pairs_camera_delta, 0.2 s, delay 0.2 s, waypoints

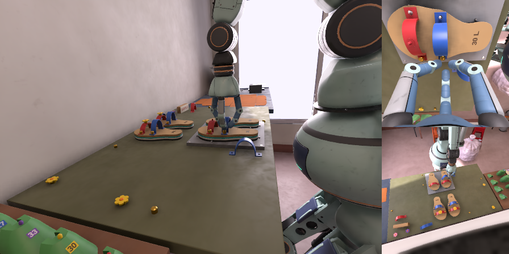R 110 -9 615, 8 95 30, 61 19 -77, 15, tips 0 -17 146, 12 8 146, -12 8 147. Base. Camera 254, -8 -95 -29

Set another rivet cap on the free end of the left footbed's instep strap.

position x=-61 y=+16 z=-68 rotation rx=+1.7 ry=+22.8 rz=+7.1 grip=+13 thumb thumb_x=+0 thumb_y=-6 thumb_z=+0 index index_x=+6 index_y=+3 index_z=+1 middle middle_x=-6 middle_y=+4 middle_z=+0 | base forward=+0 left=+0 turn_left=+0.0
